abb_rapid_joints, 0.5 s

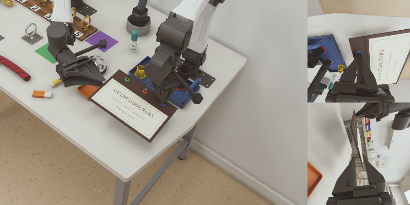R joints 38 40 103 -43 51 83, 413 157 112, 22 97 -13, 2 13 99, 25. L joints -6 1 105 75 83 -114, 344 350 108, -2 -13 -99, 95 -31 2, 4. Camera 974 633 884, -59 -29 -75, -58 81 13
T_ROB_R: MoveAbsJ [38.3,39.7,103.4,-43.3,51.5,83.3], vmax, fine, tool0;
T_ROB_R: g_MoveTo 24.6;
T_ROB_L: MoveAbsJ [-6.4,1.3,105.2,75.3,82.7,-114.5], vmax, fine, tool0;
T_ROB_L: g_MoveTo 4.1;

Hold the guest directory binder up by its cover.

T_ROB_R: MoveAbsJ [40.8,45.0,94.8,-41.0,54.0,83.6], vmax, fine, tool0;
T_ROB_R: g_MoveTo 24.1;
T_ROB_L: g_MoveTo 0.0;
